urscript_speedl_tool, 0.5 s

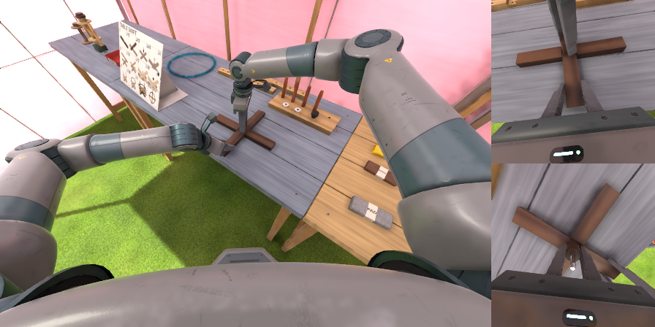R -9 540 564, 0 100 0, -20 0 -98, 33. L -77 560 470, 38 76 52, 81 0 -58, 40. Base. Camera 582, 0 83 56, 100 0 0

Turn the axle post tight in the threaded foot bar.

speedl(in_tool([0.001, 0.000, 0.000, 0.00, 0.00, -0.35]), a=5) # right
rq_move(160) # right
speedl(in_tool([0.000, 0.000, 0.000, 0.00, 0.00, 0.00]), a=5) # left
rq_move(196) # left
set_base([0.000, 0.000, 0.000])
